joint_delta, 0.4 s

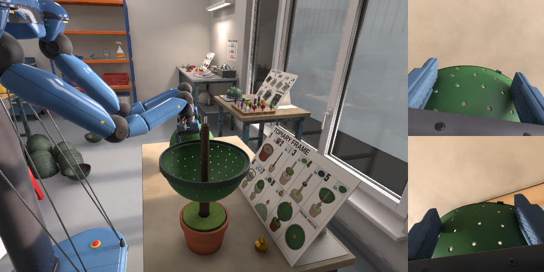R joints -31 39 66 -8 -102 -50, 595 63 127, 12 -9 -99, -98 18 -13, 94. L joints 6 30 82 -2 -104 -107, 632 281 130, 14 5 -99, 97 -18 13, 94. Torso joints 593. Base. Camera 426 -894 595, 21 90 -39, 97 -23 1

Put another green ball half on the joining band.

R582513556513479355500 L417544499506477644500 B500500500
